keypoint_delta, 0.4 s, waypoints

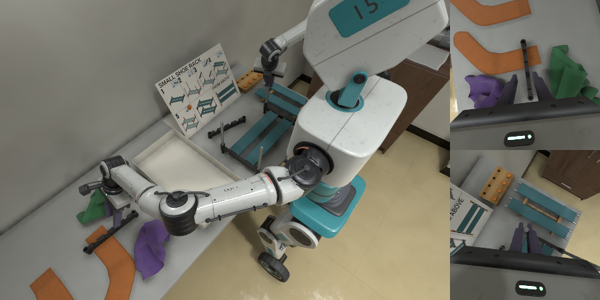R 196 767 938, 15 91 39, 94 0 -35, 11. L -422 862 318, -29 91 -28, -70 0 71, 42. Base. Camera 960, -2 81 58, 100 2 0

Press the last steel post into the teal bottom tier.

R501525500509500496489500504 L500500500 B500500500
